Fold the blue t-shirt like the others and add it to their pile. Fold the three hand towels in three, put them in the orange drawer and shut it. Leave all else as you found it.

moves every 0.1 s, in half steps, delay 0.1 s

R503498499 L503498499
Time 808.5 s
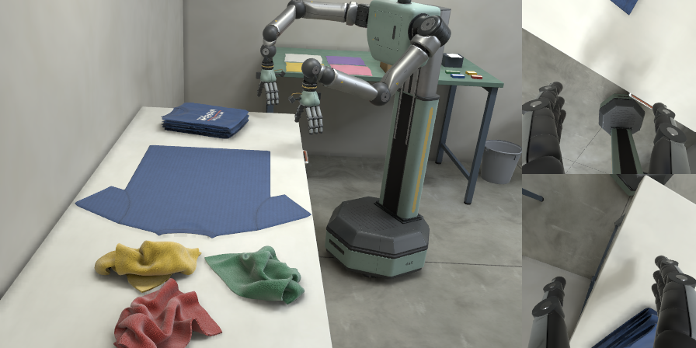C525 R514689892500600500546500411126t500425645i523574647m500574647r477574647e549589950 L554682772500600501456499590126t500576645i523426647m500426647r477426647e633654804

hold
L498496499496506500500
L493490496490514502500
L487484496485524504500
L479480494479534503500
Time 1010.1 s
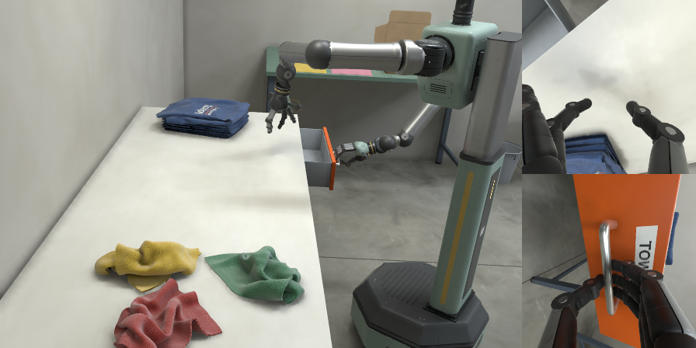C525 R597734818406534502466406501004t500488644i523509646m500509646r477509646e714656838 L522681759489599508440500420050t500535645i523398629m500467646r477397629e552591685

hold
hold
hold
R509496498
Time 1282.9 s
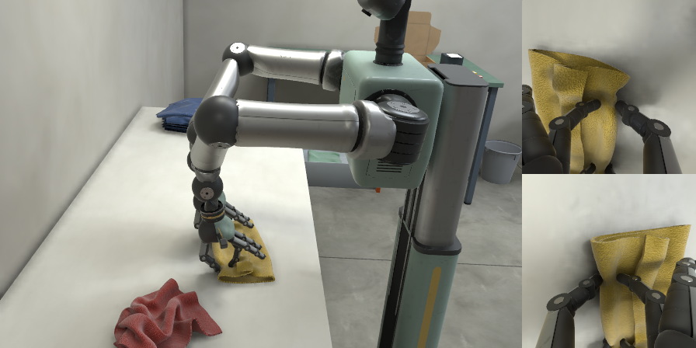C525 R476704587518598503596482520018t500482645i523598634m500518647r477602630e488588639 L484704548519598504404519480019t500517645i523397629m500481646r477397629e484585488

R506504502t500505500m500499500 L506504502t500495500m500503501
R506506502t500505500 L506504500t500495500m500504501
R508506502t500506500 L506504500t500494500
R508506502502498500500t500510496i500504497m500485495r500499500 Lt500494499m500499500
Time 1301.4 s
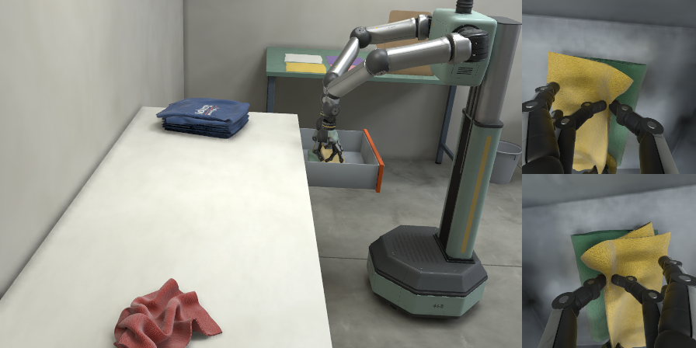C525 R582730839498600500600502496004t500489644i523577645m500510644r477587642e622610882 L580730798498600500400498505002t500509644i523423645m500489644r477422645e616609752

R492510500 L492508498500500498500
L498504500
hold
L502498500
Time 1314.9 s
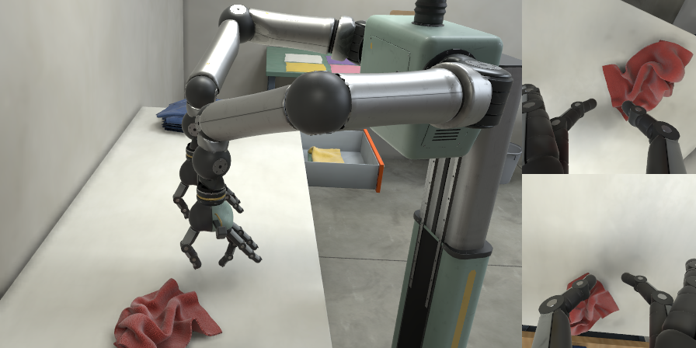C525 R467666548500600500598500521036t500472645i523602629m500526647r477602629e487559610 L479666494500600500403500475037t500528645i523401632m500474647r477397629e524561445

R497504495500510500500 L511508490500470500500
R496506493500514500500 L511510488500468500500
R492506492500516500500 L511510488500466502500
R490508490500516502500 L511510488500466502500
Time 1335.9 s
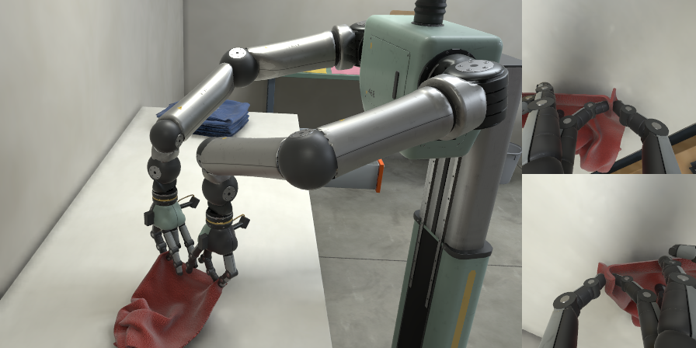C525 R449686532500600500572500431002t500488646i523578645m500508647r477578645e489581586 L483685507499600501569501428002t500513644i523415642m500493643r477424646e523585452

R532438522500514500500 L524440495498510500500t500489496m500513495e496438489
R530440519500514498500 L523448497500510498500t500488495m500513494e498444491
R520462513e497474514 L517468498t500487494i500495497m500516493
R508488508 Lt500484493m500520490r500499500
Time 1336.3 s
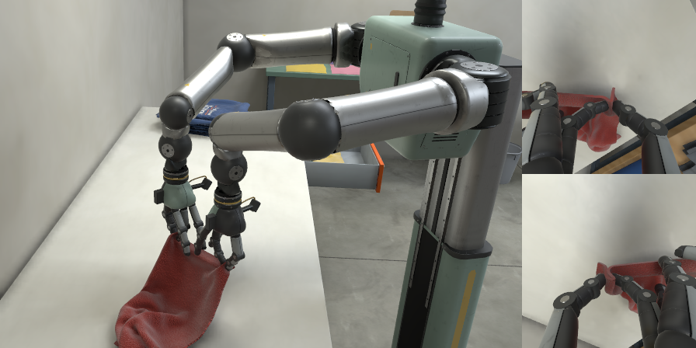C525 R455673536500600499565500424002t500488646i523578645m500508647r477578645e487574597 L487673507499600500564501423002t500513644i523416643m500493643r477423645e522571448

R501498502502500500500 L503498497t500482491m500524487
Lt500479489m500527484
Lt500477487m500530481
R501500504 Lt500476487m500531481
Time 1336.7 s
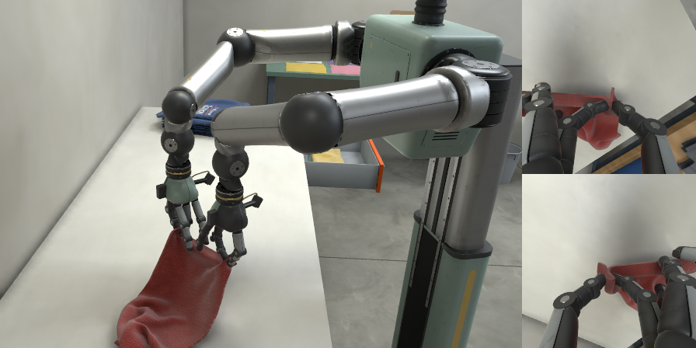C525 R456672536500600500564500423002t500488646i523578645m500508647r477578645e487571597 L488671506500600501563501422001t500512644i523412641m500493643r477422645e522570448

hold
hold
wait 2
R503492505500502500500 L504494499498504500500
R509484506500506500500e498488501 L506484499498506500500
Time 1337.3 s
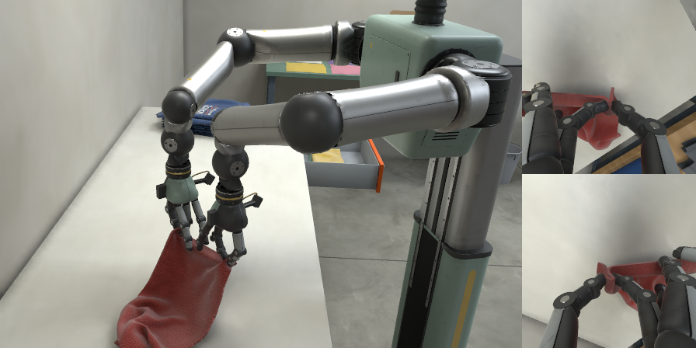C525 R456672537500600500564500423002t500488646i523578645m500508647r477578645e487572597 L488671506500600501563500422001t500512644i523412640m500493643r477422645e522570448

R512474509502508500500e499472506 L508474500500506500500e500476498
R518466510502510500500e498468510 L511466498500508500500e499460498
R522454511500512500500e501458513 L515458497500510500500e503458497
R526446512500514500500e500450516 L517450498500512500500e505450497
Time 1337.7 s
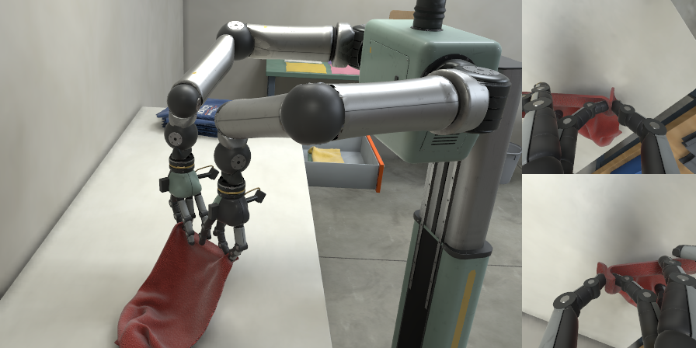C525 R459667538500600500560500420002t500488646i523578645m500508647r477578645e486567600 L489667506500600500559500419001t500512644i523412640m500493643r477422645e523564447

R534444514502516500500e504448517 L521448499500514500500e507444497
R538438515502516500500e505448522 L523438499500516500500e512446494
R542436516500516500500e507448524 L527436500500514500500e513450495
R545434517500514500500e512442521 L529436500500514498500e515438497
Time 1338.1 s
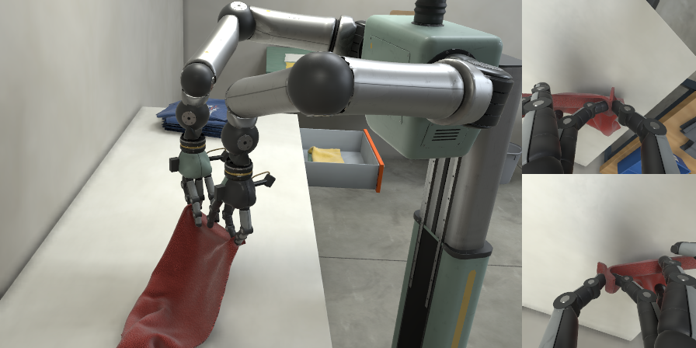C525 R466655540500600500551500414002t500488646i523578645m500508647r477578645e487555605 L492655506499600500550501414001t500512644i523412640m500493643r477422645e525553446

R548436515502514500500e512448519 L531436501499514498500e517440498
R548436513502514499500e514448518 L533436499498514500500e520452494
R548436513500514498500e517444516 L535436500500514500500e523460489
R550436514500514498500e519446517 L534436502500514500500e523458491
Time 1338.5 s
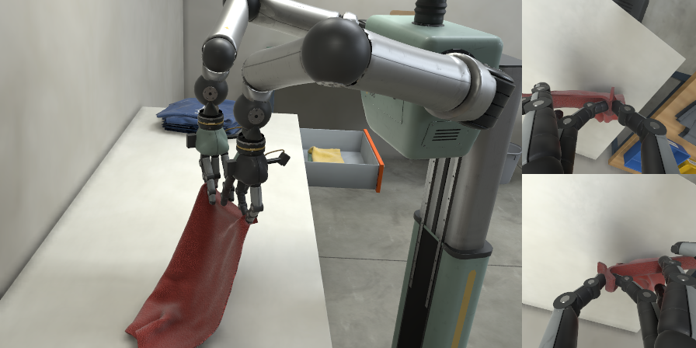C525 R477640543500600499541500409002t500488646i523578645m500508647r477578645e491540612 L499640506499600500540500408001t500512644i523412640m500493643r477422645e530538443

R551436512502514500500e524442514 L534436502500512500500e527444500
R551436512502514500500e526444512 L534436502500512498500e531440501
R551436512500514498500e523454516 L534436504500514498500e529452499
R549434511500512498500e527452515 L532436503498514500500
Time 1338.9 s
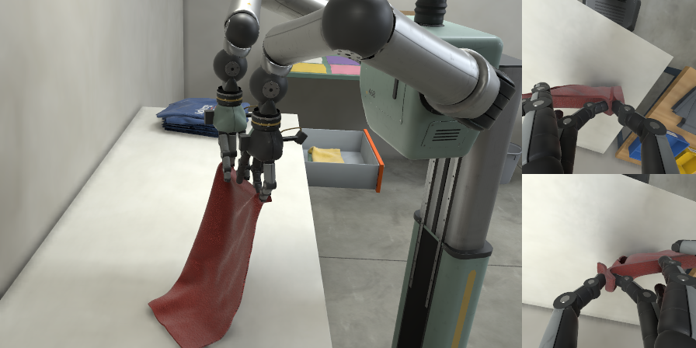C525 R486628545499600500532500405002t500488646i523578645m500508647r477578645e495531615 L506628506500600501532501405001t500512644i523412640m500493643r477422645e535529442

R547436511502512499500e532444512 L531436501498510500500
R547436511502512499500e532450514 L531436501500510498500e537454498
R547436509500510498500 L533436501500510498500e543446502
R547434509500510498500 L534436504500510500500e543454500
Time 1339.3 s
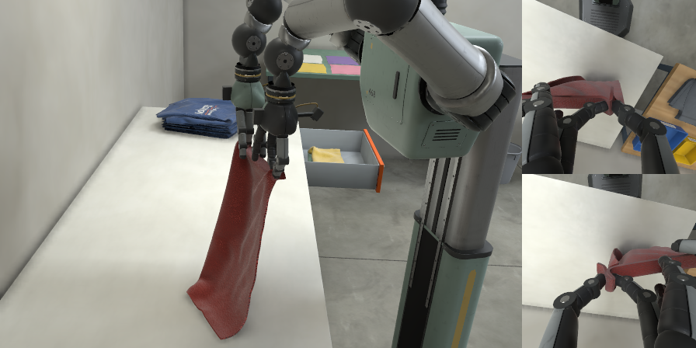C525 R496614548500600500524500403002t500488646i523578645m500508647r477578645e502520619 L512614506500600500524500403001t500512644i523412640m500493643r477422645e543519441

R547434509500510500500e539452511 L532436503500510500500e538464496
R548436507502510500500e545448510 L530438503500510500500e536470496
R544442506502510499500e537462511 L530442503500510500500
R540448505500510498500e528476511 L529448500500510498500
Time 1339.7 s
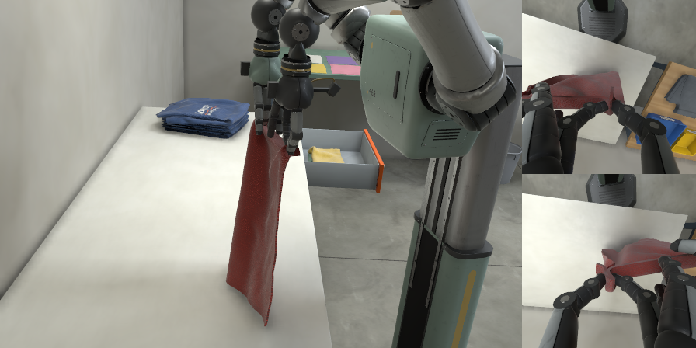C525 R506601549499600499517500401002t500488646i523578645m500508647r477578645e510510622 L519601507499600500516500401001t500512644i523412640m500493643r477422645e552510440

R534452504500508498500 L522454501500508498500
R528462504500506498500 L518462504500506500500e527476506
R519470505 L514470503e527474508
R516478504502502499500 L512478503498504500500e522478509
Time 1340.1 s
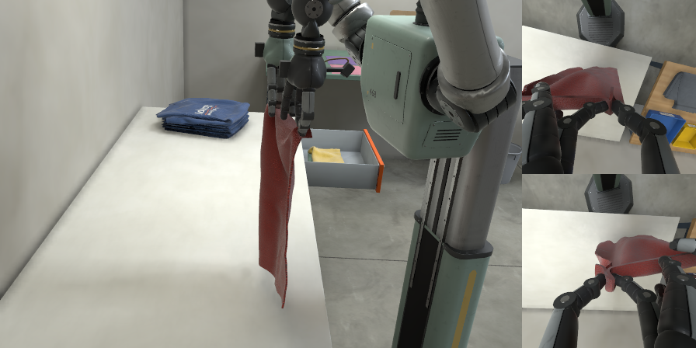C525 R513591550500600499511499401002t500488646i523578645m500508647r477578645e515506625 L524591507500600501511501401001t500512644i523412640m500493643r477422645e559506440

R510488502502502499500 L508488502e511490507
L502496500500500500500e501498502
R502498500
hold
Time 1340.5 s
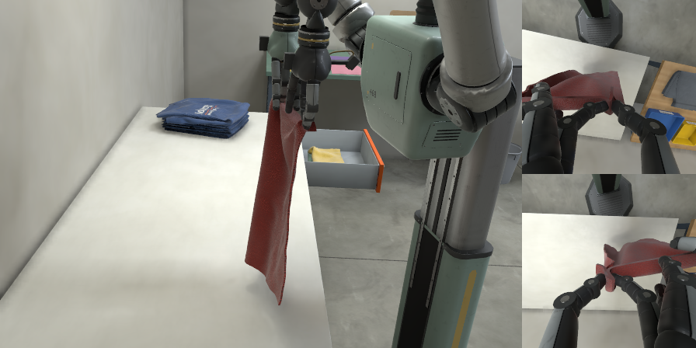C525 R515588550500600500510500400002t500488646i523578645m500508647r477578645e517505625 L525588507500600500509500400001t500512644i523412640m500493643r477422645e562503441

R504500501500500500500
hold
R504498501
hold
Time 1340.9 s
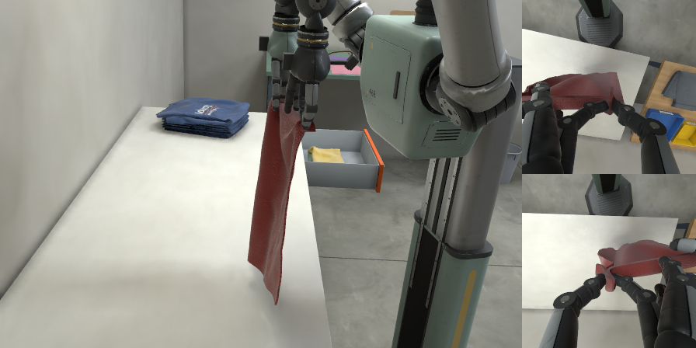C525 R515588550500600500510500400002t500488646i523578645m500508647r477578645e517505626 L525588507500600500509500400001t500512644i523412640m500493643r477422645e562503441

hold
hold
hold
hold
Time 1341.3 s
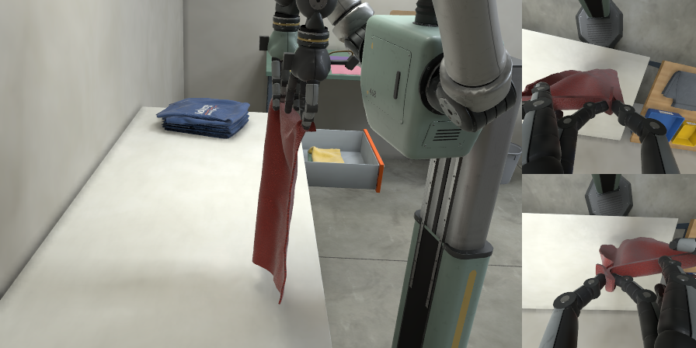C525 R515588550500600500510500400002t500488646i523578645m500508647r477578645e517504626 L525588507500600500509500400001t500512644i523412640m500493643r477422645e562503441

hold
hold
hold
hold
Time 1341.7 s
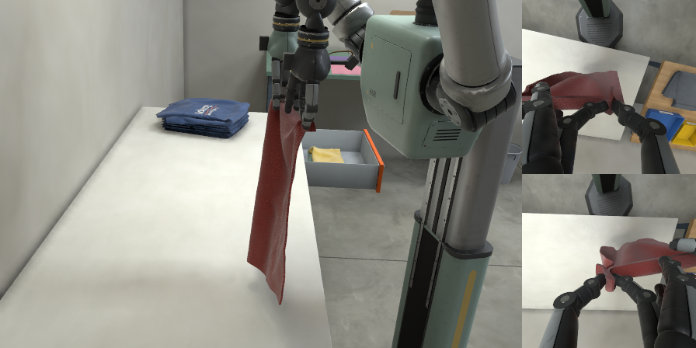C525 R515588550500600500510500400002t500488646i523578645m500508647r477578645e517504626 L525588507500600500509500400001t500512644i523412640m500493643r477422645e562503441

hold
hold
hold
hold
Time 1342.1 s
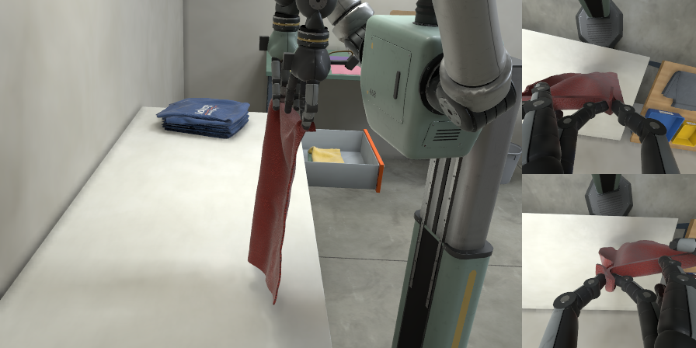C525 R515588550500600500510500400002t500488646i523578645m500508647r477578645e517504626 L525588507500600500509500400001t500512644i523412640m500493643r477422645e562503441

hold
hold
hold
hold
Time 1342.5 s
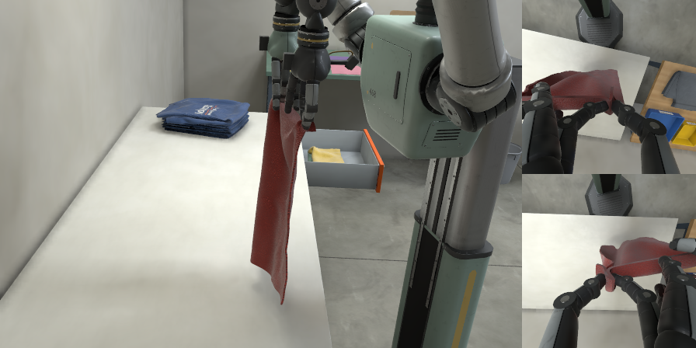C525 R515588550500600500510500400002t500488646i523578645m500508647r477578645e517504626 L525588507500600500509500400001t500512644i523412640m500493643r477422645e562503441

hold
hold
hold
hold
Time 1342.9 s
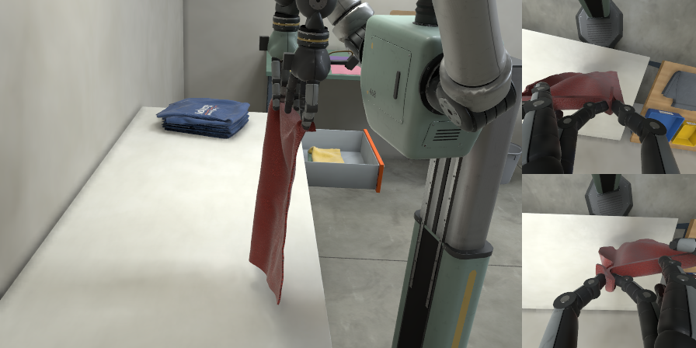C525 R515588550500600500510500400002t500488646i523578645m500508647r477578645e517504626 L525588507500600500509500400001t500512644i523412640m500493643r477422645e562503441

hold
hold
hold
hold
